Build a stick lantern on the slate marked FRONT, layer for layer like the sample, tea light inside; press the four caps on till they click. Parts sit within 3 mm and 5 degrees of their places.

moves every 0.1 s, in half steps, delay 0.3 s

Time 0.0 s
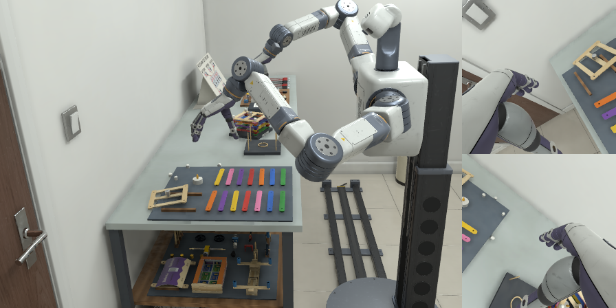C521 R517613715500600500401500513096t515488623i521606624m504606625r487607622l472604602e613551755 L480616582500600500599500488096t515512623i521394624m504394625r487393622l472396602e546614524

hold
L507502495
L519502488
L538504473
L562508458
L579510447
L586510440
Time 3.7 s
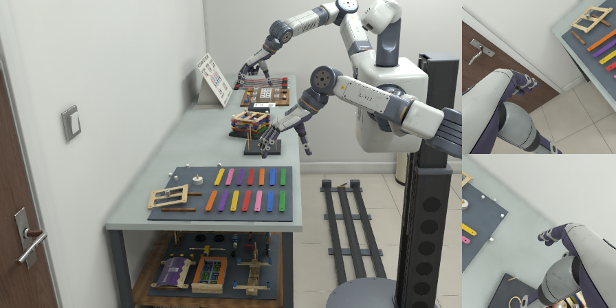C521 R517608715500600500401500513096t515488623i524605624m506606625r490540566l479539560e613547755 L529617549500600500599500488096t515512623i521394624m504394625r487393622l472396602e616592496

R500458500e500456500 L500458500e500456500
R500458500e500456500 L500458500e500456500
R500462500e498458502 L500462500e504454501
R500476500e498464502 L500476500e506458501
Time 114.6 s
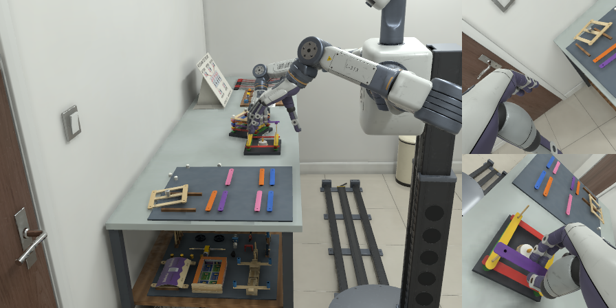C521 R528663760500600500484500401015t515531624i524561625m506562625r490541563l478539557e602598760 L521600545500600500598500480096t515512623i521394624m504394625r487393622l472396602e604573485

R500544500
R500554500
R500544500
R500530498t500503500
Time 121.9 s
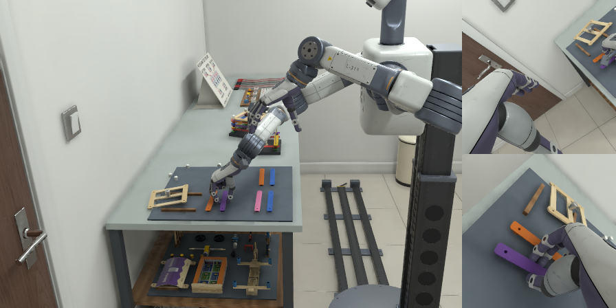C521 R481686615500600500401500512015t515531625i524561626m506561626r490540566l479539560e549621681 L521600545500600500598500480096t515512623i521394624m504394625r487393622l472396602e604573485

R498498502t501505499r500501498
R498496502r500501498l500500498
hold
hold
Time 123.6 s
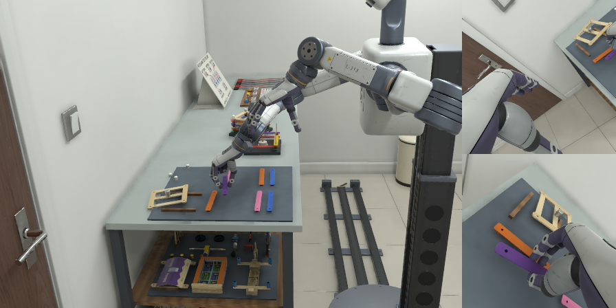C521 R484673624499600501400499501015t515532625i524561625m506562625r490541563l478539557e548614696 L521600545500600500598500480096t515512623i521394624m504394625r487393622l472396602e604573485

R539478604500458498500
R539480604500458498500
R539478606500458500500
R539480606498458500500t499504499
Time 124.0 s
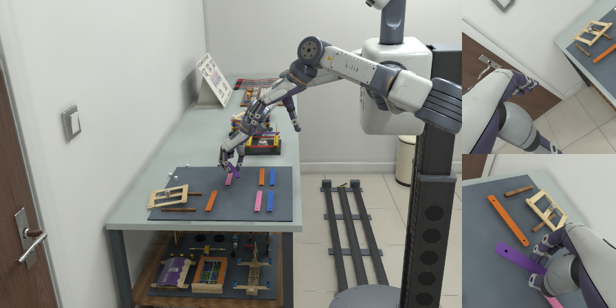C521 R491668645499600500404499473015t515532625i524561625m506562625r490541563l478539557e557609723 L521600545500600500598500480096t515512623i521394624m504394625r487393622l472396602e604573485

R537478606498458498500
R538480602500458498500
R537478604500458500500
R539480604500458500500e570480545
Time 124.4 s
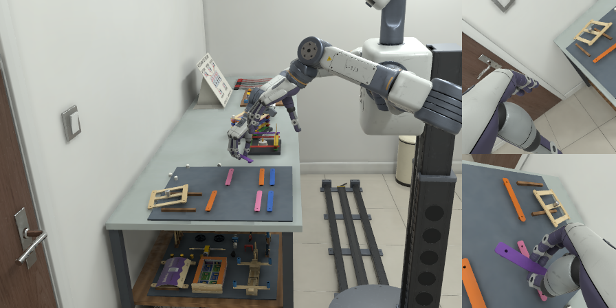C521 R500664666499600500416500446015t515532625i524561625m506562625r490541563l478539557e572602743 L521600545500600500598500480096t515512623i521394624m504394625r487393622l472396602e604573485

R539480606500458500500e567482539
R539482608500458500500
R539484604500458498500
R538488602500458498500t501503499m500498499
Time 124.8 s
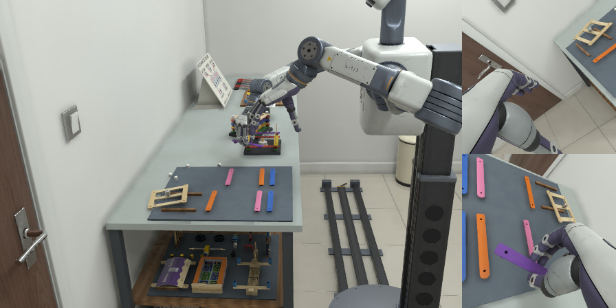C521 R508660687500600500435500424015t514532625i524561625m506562625r490541563l478539557e587596754 L521600545500600500598500480096t515512623i521394624m504394625r487393622l472396602e604573485

R538490600500458500500
R536492600500458500500
R536496593502460498500
R524508568502472498500e506498501
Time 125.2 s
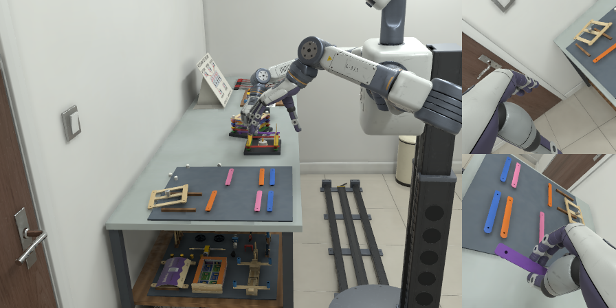C521 R516656709500600500460500409015t514532625i524561625m506562625r490541563l478539557e598595759 L521600545500600500598500480096t515512623i521394624m504394625r487393622l472396602e604573485

R513518535500486498500e500498500
R503518513500494500500
hold
hold
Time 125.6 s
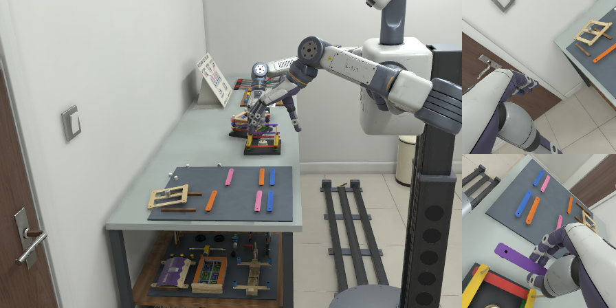C521 R523655727500600500484500401015t515531625i524561625m506562625r490541563l478539557e602595761 L521600545500600500598500480096t515512623i521394624m504394625r487393622l472396602e604573485

R500500500502500498500
hold
hold
R503508505500504500500
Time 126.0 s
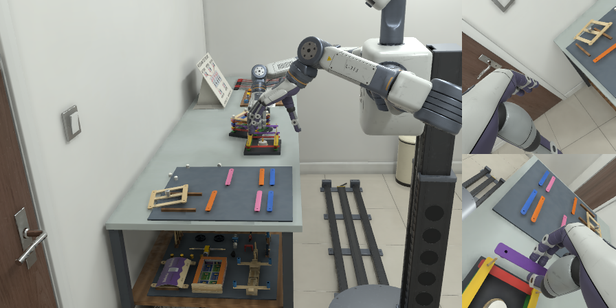C521 R523658728499600500487500401015t515531625i524561625m506562625r490541563l478539557e602596761 L521600545500600500598500480096t515512623i521394624m504394625r487393622l472396602e604573485

R507516508498508498500
R507520508
R501518504
R498512500
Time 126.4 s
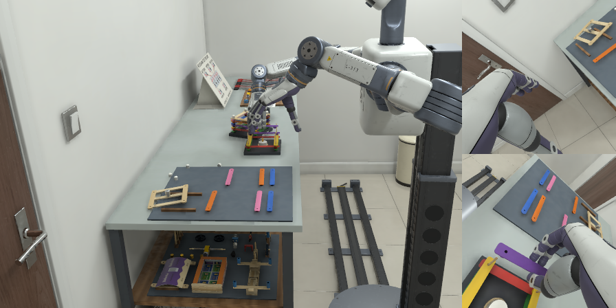C521 R523658729500600501486501401015t515531625i524561625m506562625r490541563l478539557e602596761 L521600545500600500598500480096t515512623i521394624m504394625r487393622l472396602e604573485

R498508500
R500504500
hold
hold
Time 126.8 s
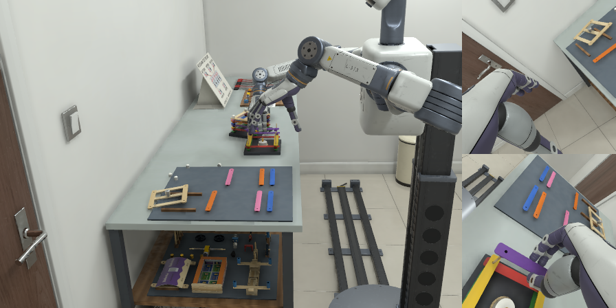C521 R524662730501600500483500401015t515531625i524561625m506562625r490541563l478539557e602597761 L521600545500600500598500480096t515512623i521394624m504394625r487393622l472396602e604573485

hold
R500502500500502500500
R500504500
R500506500
R500506500
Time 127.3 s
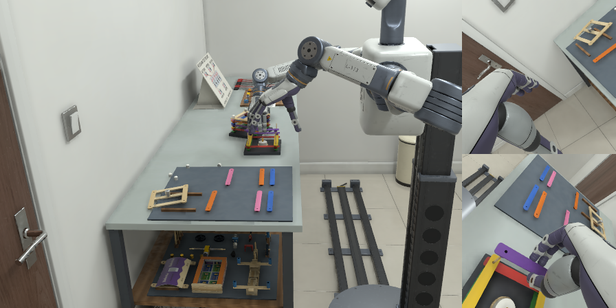C521 R524662730501600500483500401015t515531625i524561625m506562625r490541563l478539557e602597760 L521600545500600500598500480096t515512623i521394624m504394625r487393622l472396602e604573485

R500508500
R500510500
R500518500
R500530500
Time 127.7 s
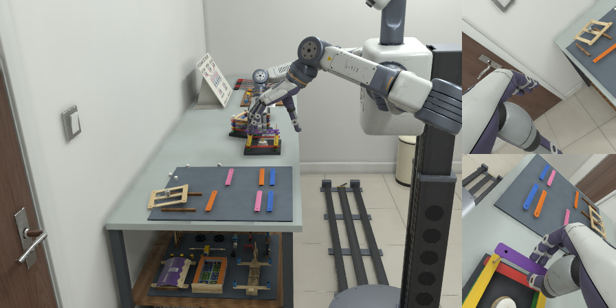C521 R524663730501600500483500402015t515531625i524561625m506562625r490541563l478539557e602597760 L521600545500600500598500480096t515512623i521394624m504394625r487393622l472396602e604573485

R500546500
R500554500
R500544500
R500528500m500499500
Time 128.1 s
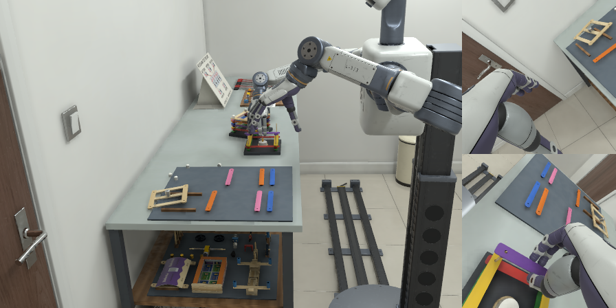C521 R524667730501600500482500402015t514531625i524561625m506562625r490541563l478539557e602599760 L521600545500600500598500480096t515512623i521394624m504394625r487393622l472396602e604573485

R500512500t500501500i500499500
Rt500499500i500501500m500501500
Rt500496500i500503500m500503500
Rt500496500i500504500m500504500
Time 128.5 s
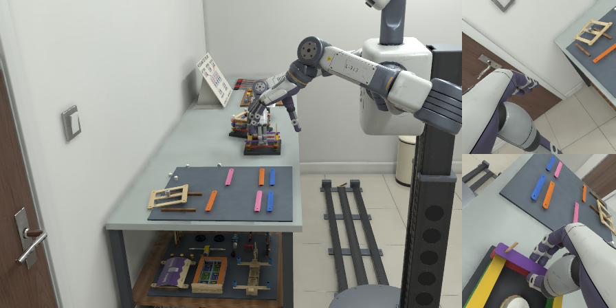C521 R524675730501600500483500402015t514531625i524561625m506562625r490541563l478539557e600602759 L521600545500600500598500480096t515512623i521394624m504394625r487393622l472396602e604573485

Ri500504500
Rr500500502l500500501
Rl500500502
Rt501500500r500500502
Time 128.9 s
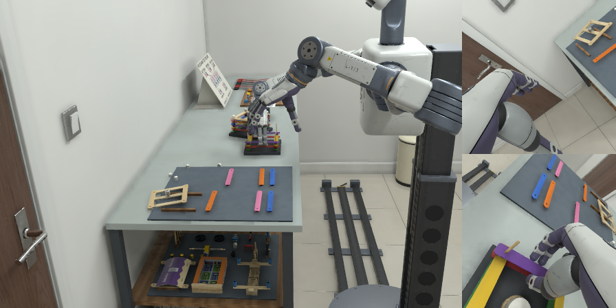C521 R524676730501600500483500402021t514528625i524564625m506565625r490541563l478539557e600603759 L521600545500600500598500480096t515512623i521394624m504394625r487393622l472396602e604573485

Rr500500502
Rl501500501
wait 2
R500484500
R500464500e507480506
R500432500e512470509
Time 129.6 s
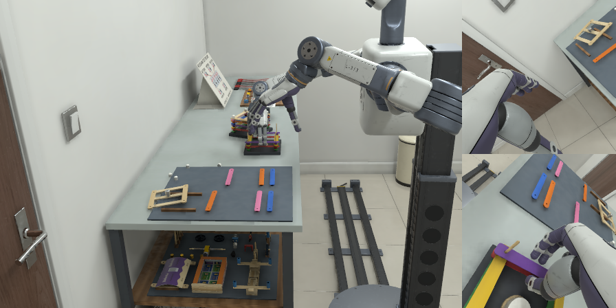C521 R524676730501600500483500402024t515527625i524566625m507566625r490541566l479539559e600603759 L521600545500600500598500480096t515512623i521394624m504394625r487393622l472396602e604573485

R501410496500502500500e512462511
R500414482500510500500
R502438464500520500500
R503468447500530500500
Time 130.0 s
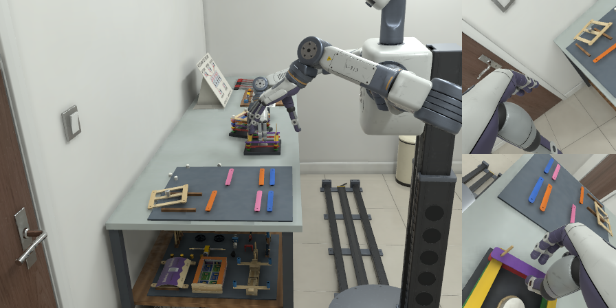C521 R524669730501600500483500402024t515527625i524566625m507566625r490541566l479539559e602599760 L521600545500600500598500480096t515512623i521394624m504394625r487393622l472396602e604573485

R503490437500536500500
R505504426500540500500
R505506419500540500500
R503504435500540500500
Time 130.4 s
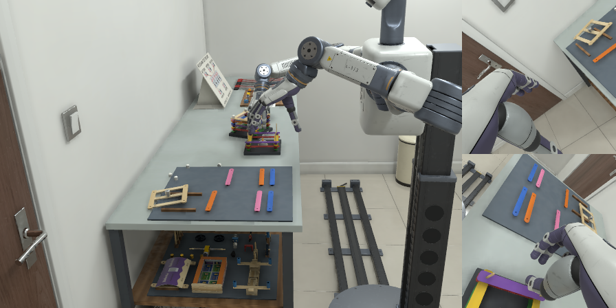C521 R524656723501600500470500405024t515527625i524566625m506566625r490541566l479539559e606594762 L521600545500600500598500480096t515512623i521394624m504394625r487393622l472396602e604573485

R501504457500540500500
R503508468500540500500
R504516460498542500500
R504524442500542500500
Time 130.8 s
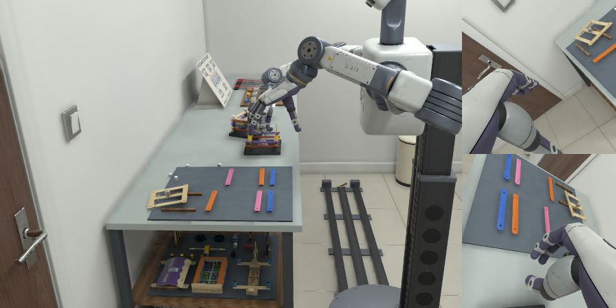C521 R525657709501600501445501416024t515527625i524566625m506566625r490541566l479539559e608594762 L521600545500600500598500480096t515512623i521394624m504394625r487393622l472396602e604573485

R504532423500540500500
R503532417500540502500e454524484
R504530421500540502500
R503528429500540502500
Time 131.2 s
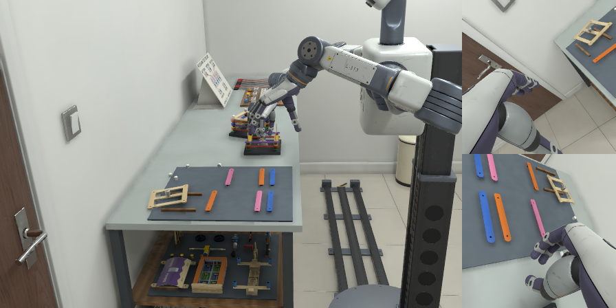C521 R526660700501600500424501436024t515527625i524566625m506566625r490541566l479539559e608594762 L521600545500600500598500480096t515512623i521394624m504394625r487393622l472396602e604573485

R501526435500540500500
R501524437500542500500
R503524437500542500500
R503524437500542502500
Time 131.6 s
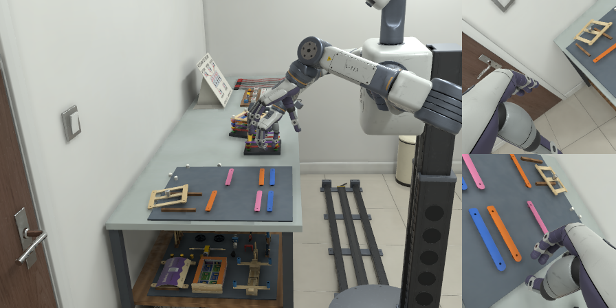C521 R527666684501600500409501458024t515527625i524566625m506566625r490541566l479539559e598601758 L521600545500600500598500480096t515512623i521394624m504394625r487393622l472396602e604573485

R503524437500540502500e439554442
R502524443500538500500
R502526451500534500500
R503530466500522500500
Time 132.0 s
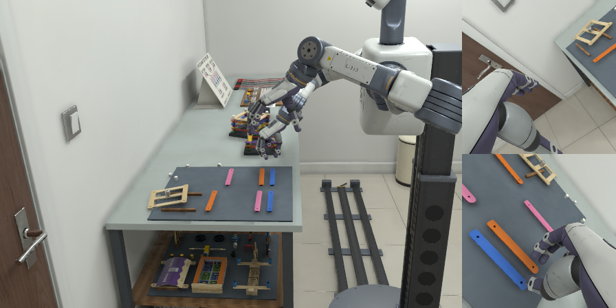C521 R527671671500600500401500487024t515527625i524566625m506566625r490541566l479539559e587613750 L521600545500600500598500480096t515512623i521394624m504394625r487393622l472396602e604573485

R502532482
R501520494
R500508498500500500500
hold
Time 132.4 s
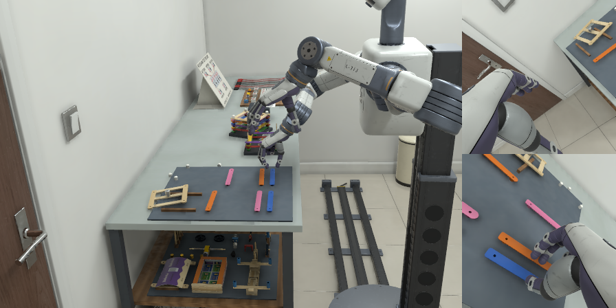C521 R527676661500600500400500509024t515527625i524566625m506566625r490541566l479539559e578622738 L521600545500600500598500480096t515512623i521394624m504394625r487393622l472396602e604573485

hold
hold
R500512502
R502526502
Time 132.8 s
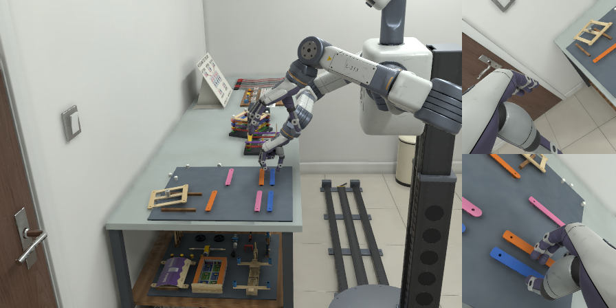C521 R528679660500600500401500510024t515527625i524566625m506566625r490541566l479539559e577624737 L521600545500600500598500480096t515512623i521394624m504394625r487393622l472396602e604573485

R502532502
R500528500
R500522500e499504494
R500518500
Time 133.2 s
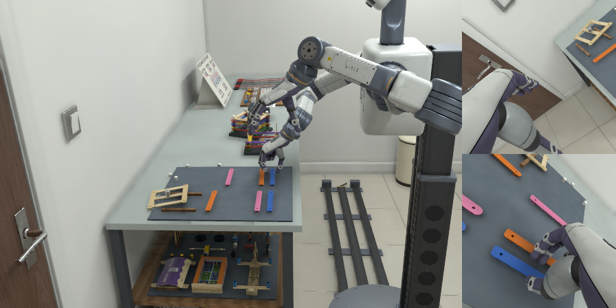C521 R528681660500600500401500510024t515527625i524566625m506566625r490541566l479539559e578625737 L521600545500600500598500480096t515512623i521394624m504394625r487393622l472396602e604573485

hold
hold
hold
Rt500506500i500495500m500495500
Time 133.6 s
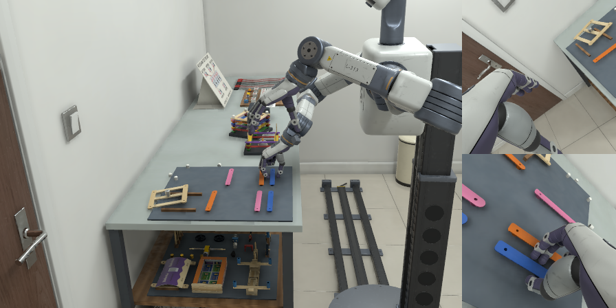C521 R528686660500600500401500510024t515527625i524566625m506566625r490541566l479539559e579626736 L521600545500600500598500480096t515512623i521394624m504394625r487393622l472396602e604573485

hold
Rt500506500i500495500m500495500
Rt500506500i500494500m500495500
Rt500503499i500498500m500499500
Rt500504498m500499499r500500498l500500499
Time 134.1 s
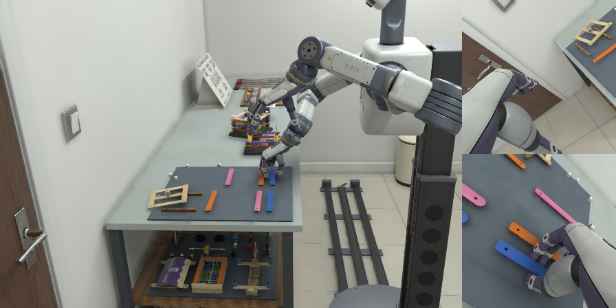C521 R528687660500600500401500510018t515531625i524563626m506563625r490541566l479539559e579627736 L521600545500600500598500480096t515512623i521394624m504394625r487393622l472396602e604573485

Rl500500498
R500498500i499499499r500500497
R500496500l500500498
R500494500
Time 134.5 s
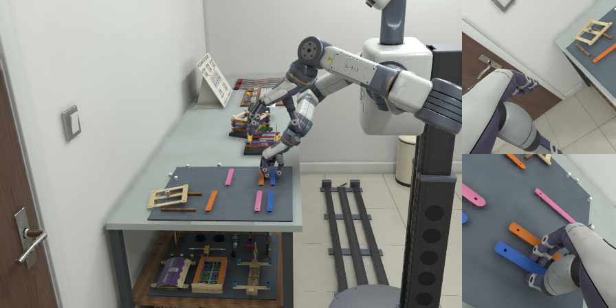C521 R528686660500600500401500510016t515531625i524561626m507562626r490541566l479539559e579627736 L521600545500600500598500480096t515512623i521394624m504394625r487393622l472396602e604573485

hold
hold
hold
R500484500
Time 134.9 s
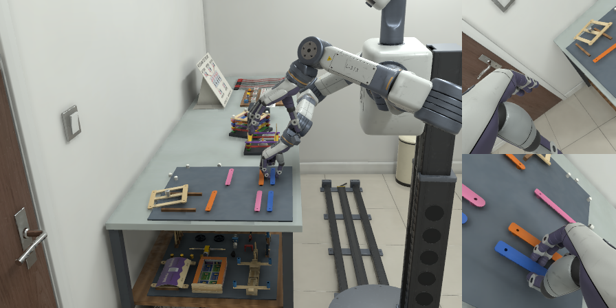C521 R528686660500600500401500510015t515532624i523562626m507562625r490541563l479539557e579626737 L521600545500600500598500480096t515512623i521394624m504394625r487393622l472396602e604573485

R500466502
R502442519
R506428540e511454535
R508430569e533442556
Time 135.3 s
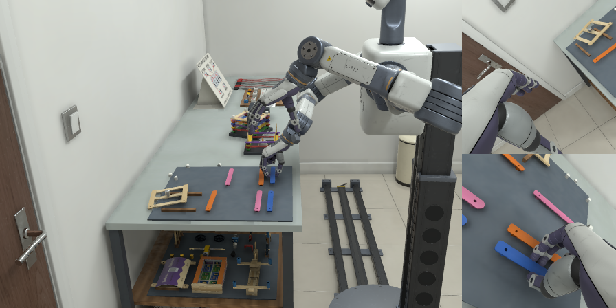C521 R528684660500600500401500510015t515532624i523562626m507562625r490541563l479539557e579626737 L521600545500600500598500480096t515512623i521394624m504394625r487393622l472396602e604573485

R510444588500502500500e555440567
R512452601
R511454602
R512456601
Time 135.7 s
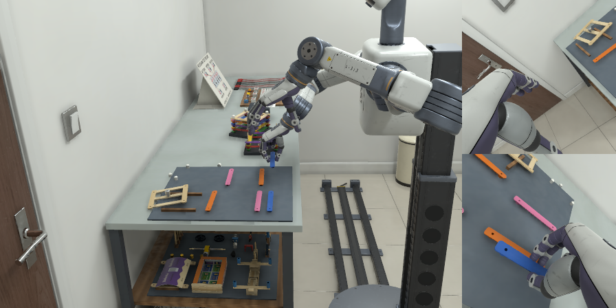C521 R529670670500600500401500510015t515532624i523562626m507562625r490541563l479539557e581618744 L521600545500600500598500480096t515512623i521394624m504394625r487393622l472396602e604573485

R512460599
R511466602502502498500
R512472607
R512482609500502500500
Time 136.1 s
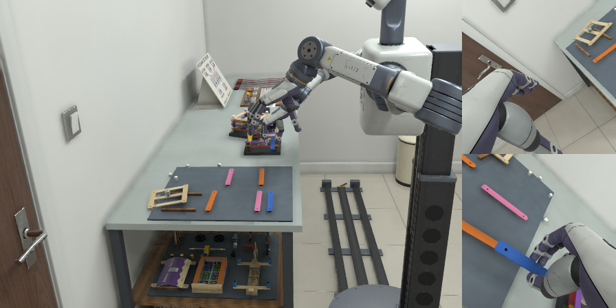C521 R531661691500600500401500511015t515532624i523562626m507562625r490541563l479539557e598606757 L521600545500600500598500480096t515512623i521394624m504394625r487393622l472396602e604574485

R513490611
R514494609
R512496609
R512496607500502500500
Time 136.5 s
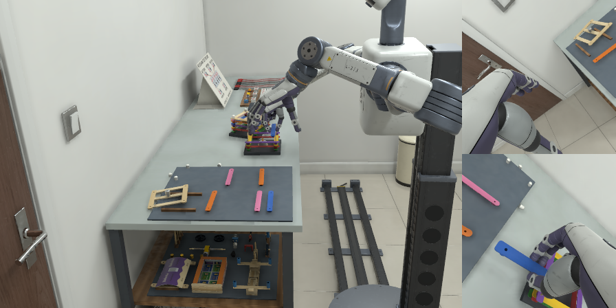C521 R534656712500600500401500512015t515532624i523562626m507562625r490541563l479539557e618596764 L521600545500600500598500480096t515512623i521394624m504394625r487393622l472396602e604574485

R510498598
R508508571
R504518538
R501516513
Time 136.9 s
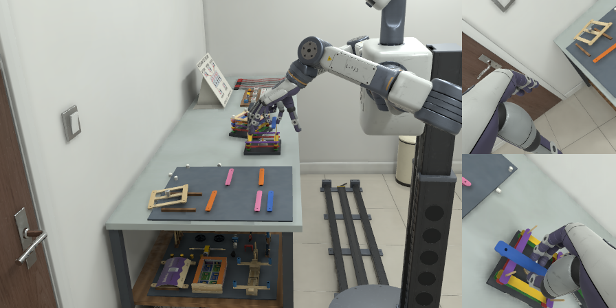C521 R537655735500600500401500513015t515532624i523562626m507562625r490541563l479539557e634589764 L521600545500600500598500480096t515512623i521394624m504394625r487393622l472396602e604574485

hold
R500502500
hold
hold
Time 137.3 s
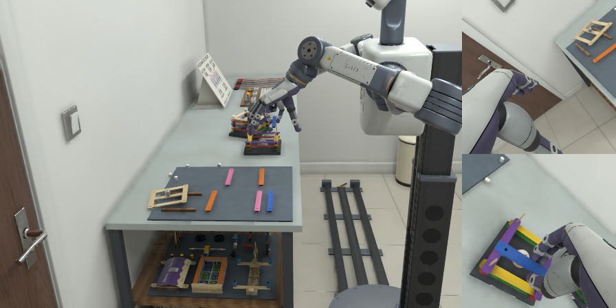C521 R537657742500600500401500513015t515532624i523562626m507562625r490541563l479539557e638587764 L521600545500600500598500480096t515512623i521394624m504394625r487393622l472396602e604574485

R506508499502500502500
R511518498
R511520498500500502500
R506516499
R502512500
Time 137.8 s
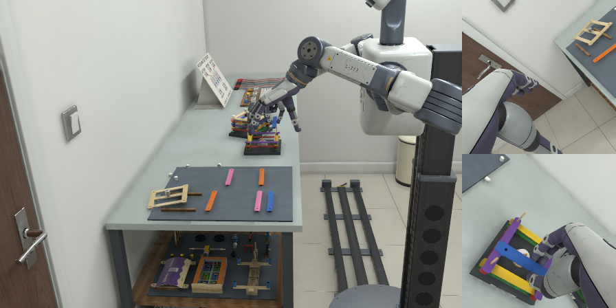C521 R538659742499600500401499513015t515532624i523562626m507562625r490541563l479539557e638587764 L521600545500600500598500480096t515512623i521394624m504394625r487393622l472396602e604574485

R500510500
hold
hold
hold
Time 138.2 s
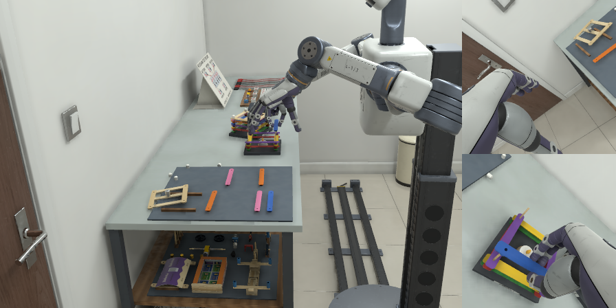C521 R539662742499600500401499513015t515532624i523562626m507562625r490541563l479539557e639587764 L521600545500600500598500480096t515512623i521394624m504394625r487393622l472396602e604574485

hold
R498500500
R498502500
R498504500
R500506500
R500508500
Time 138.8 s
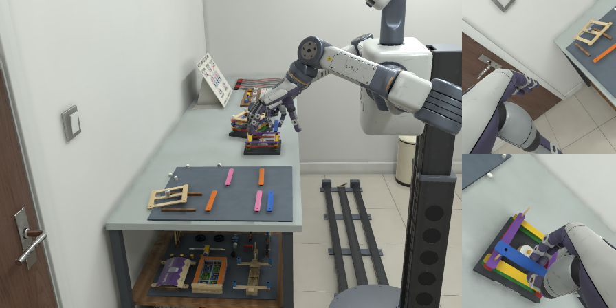C521 R539662742499600500401499513015t515532624i523562626m507562625r490541563l479539557e638588764 L521600545500600500598500480096t515512623i521394624m504394625r487393622l472396602e604574485

R500510500
R500516500
R500524500
R500536500
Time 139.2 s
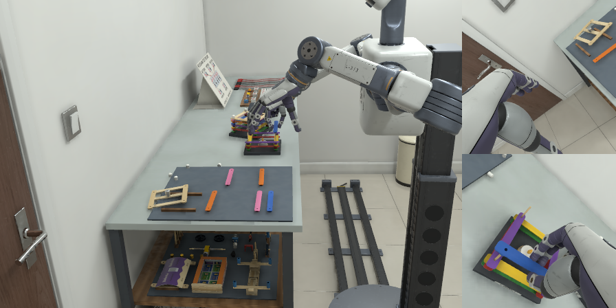C521 R539663742499600500401499513015t515532624i523562626m507562625r490541563l479539557e638588764 L521600545500600500598500480096t515512623i521394624m504394625r487393622l472396602e604574485

R500542500
R500536500
R500524500t500502500
Rt500501500i500499500m500499500
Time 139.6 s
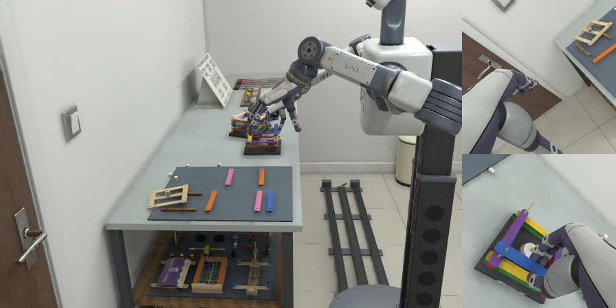C521 R539668742499600500401499513015t515532624i523562626m507562625r490541563l479539557e636589764 L521600545500600500598500480096t515512623i521394624m504394625r487393622l472396602e604574485

Rt500499500i500501500m500501500
Rt500497500i500504500m500504500
Rt500497500
hold
